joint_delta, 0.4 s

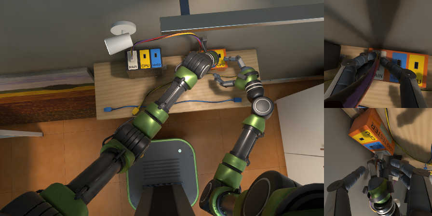R joints 34 -16 105 71 -42 154, 497 -287 982, 59 57 -57, -80 51 -32, 57, tips 0 -38 145, 12 36 147, -12 37 146. L joints -44 27 61 12 -47 121, 573 -205 929, 44 10 -89, 5 -99 -9, 5, tips 0 11 144, 12 -11 146, -12 -11 146. Torso joints 762. Base. Camera 229 -20 1952, 13 -1 -99, -9 -100 0

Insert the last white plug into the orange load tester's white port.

R499502497499500501501t500500500i500500500m500500500 L499509461502523495495t500461471i500533480m500533480
